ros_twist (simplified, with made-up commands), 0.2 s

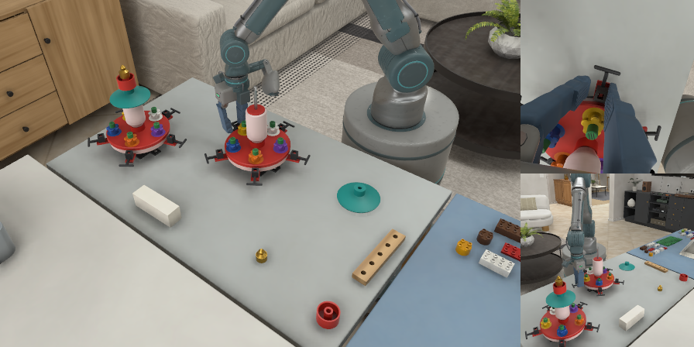R 390 -329 805, 0 -1 -100, -95 33 0, 28. Base. Camera 1216 465 1640, -56 -49 -67, -64 77 -3

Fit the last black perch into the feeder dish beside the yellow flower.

twist: {linear: {x: 0.000, y: 0.000, z: 0.000}, angular: {x: 0.00, y: 0.00, z: 0.00}}
gripper: {position: 0.028}
cmd_vel: {linear: {x: 0.000, y: 0.000}, angular: {z: 0.00}}
